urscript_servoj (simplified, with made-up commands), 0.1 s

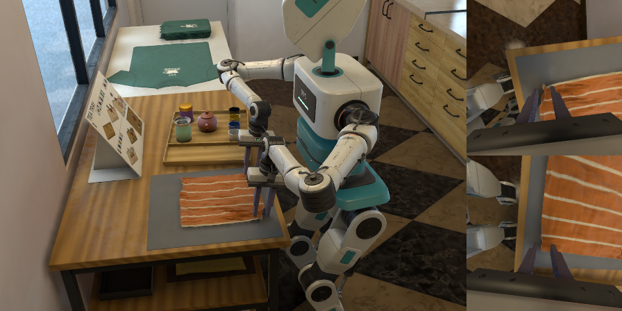R joints 83 31 -99 133 -111 87 21, 308 -91 851, 14 -1 -99, 98 -11 14, 32. L joints 81 48 -97 135 -112 84 -6, 336 155 850, 15 -1 -99, 98 -10 15, 32. Torso joints 349. Base. Camera 663 1369 1872, -16 -83 -53, -98 21 -3
right: servoj([1.4566, 0.5339, -1.7355, 2.3287, -1.9297, 1.5261, 0.3595])
right: rq_move(190)
left: servoj([1.4181, 0.8311, -1.6914, 2.3580, -1.9568, 1.4632, -0.1127])
left: rq_move(191)
set_torso([0.349])
set_base([0.000, 0.000, 0.0000])

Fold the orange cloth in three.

right: servoj([1.4876, 0.5477, -1.6865, 2.3122, -1.8316, 1.5332, 0.3076])
right: rq_move(162)
left: servoj([1.4555, 0.8236, -1.6498, 2.3330, -1.8509, 1.4900, -0.1452])
left: rq_move(163)
